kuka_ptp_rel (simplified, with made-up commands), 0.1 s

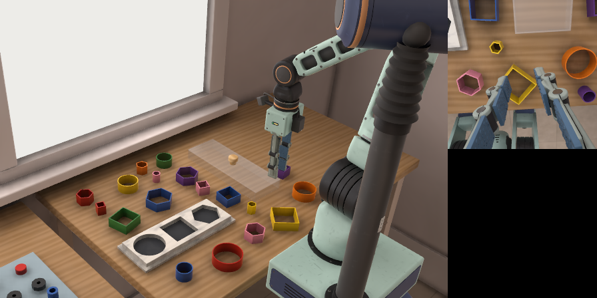R joints -82 -25 -95 131 -33 52 -3, 332 -134 149, 0 0 -100, 20 -98 0, 38. Torso joints 385. Base. Camera -429 892 970, 58 -62 -52, -70 -71 7

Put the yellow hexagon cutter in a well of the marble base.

PTP_REL {A1 -6.79, A2 -1.24, A3 -4.31, A4 0.09, A5 -2.26, A6 -1.78, A7 3.79}
